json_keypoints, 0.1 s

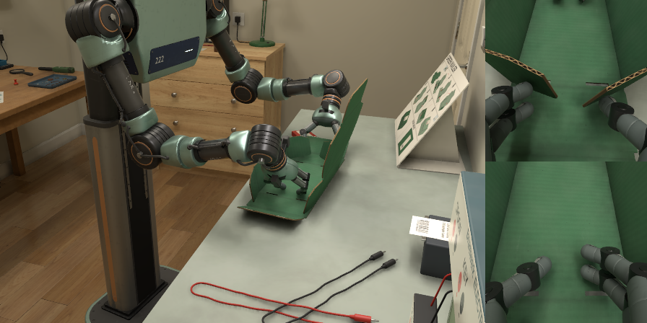R 497 -38 23, 2 67 -74, 99 10 12, 29, tips 0 -24 145, 12 23 147, -12 22 146. L 482 203 36, 5 -74 -68, -100 -7 0, 67, tips 0 43 145, 12 -42 146, -12 -42 146. Base. Camera 925 -1102 601, -43 81 -41, 88 47 0
{"right": {"points": [495.1, -118.7, 111.8, 473.1, -40.5, 20.1, 521.8, -35.4, 26.0], "thumb": [0.0, -23.8, 145.3], "index": [11.5, 23.1, 146.5], "middle": [-11.5, 22.3, 146.3]}, "left": {"points": [475.3, 291.5, 116.9, 438.1, 200.1, 35.9, 525.1, 206.4, 35.8], "thumb": [0.0, 42.6, 145.0], "index": [11.5, -41.8, 146.0], "middle": [-11.5, -41.7, 146.4]}, "base": [0.0, 0.0, 0.000]}

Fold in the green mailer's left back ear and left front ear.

{"right": {"points": [496.7, -119.2, 100.9, 469.2, -41.7, 9.2, 524.1, -36.0, 14.3], "thumb": [0.0, -24.0, 145.3], "index": [11.5, 23.4, 146.6], "middle": [-11.5, 33.2, 150.2]}, "left": {"points": [473.8, 276.9, 114.5, 432.2, 186.6, 32.1, 527.2, 193.5, 31.6], "thumb": [0.0, 47.6, 145.1], "index": [11.5, -45.0, 146.1], "middle": [-11.5, -44.9, 146.4]}, "base": [-0.1, 0.0, 0.000]}
